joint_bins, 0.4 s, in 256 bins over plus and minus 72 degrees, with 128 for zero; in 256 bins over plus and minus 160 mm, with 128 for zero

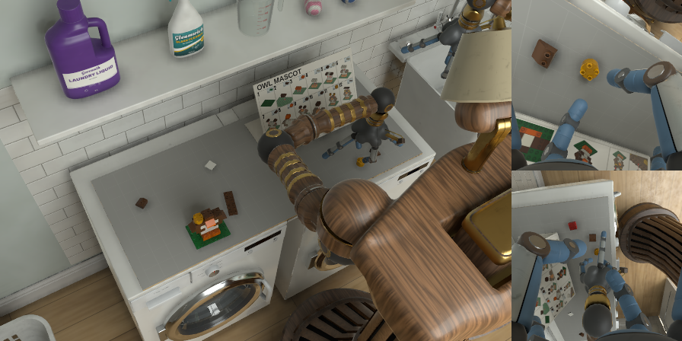R joints 90 96 -74 125 104 -99 -91, 474 -478 438, 0 0 -100, -62 79 0, 44, tips 0 -32 179, 143 0 160, 0 32 179, -145 0 158. L joints -5 65 -90 88 65 -90 77, 496 -246 91, -1 2 -100, -96 28 1, 44, tips 0 31 178, 144 0 159, 0 -32 179, -146 0 157. Torso joints 461. Base. Camera -266 742 1674, 46 -32 -83, -50 -86 5

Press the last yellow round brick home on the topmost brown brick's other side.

128 128 128 128 128 128 128 57 128 128 128 128 128 128 128 128 128 128 128 128 125 126 127 123 126 131 126 57 128 128 128 128 128 128 128 128 128 128 128 128 128 128 128 128
